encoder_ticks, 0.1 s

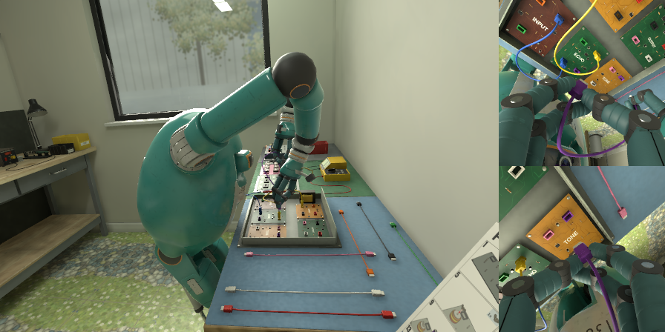R joints 137 51 -117 123 -48 66 20, 282 -117 129, -41 -15 -90, -53 -77 36, 0, tips 0 -7 143, 12 15 148, -12 -4 141. L joints 128 67 -89 131 -54 64 33, 290 59 216, -22 -25 -94, 66 -75 5, 0, tips 0 7 143, 12 -14 148, -12 3 141. Torso joints 437. Base. Camera 305 -937 501, -13 95 -28, 99 11 -8
3601,2623,717,3447,1503,2801,2276,0,0,-7,143,12,15,148,-12,-4,141,3508,2815,1037,3541,1438,2775,2428,0,0,7,143,12,-14,148,-12,3,141,437,0,0,2048

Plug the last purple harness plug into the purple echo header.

3594,2581,701,3480,1429,2770,2278,0,0,19,126,12,-15,132,-12,-16,134,3464,2780,1022,3572,1384,2721,2333,0,0,-20,125,12,17,132,-12,16,133,434,0,0,2048
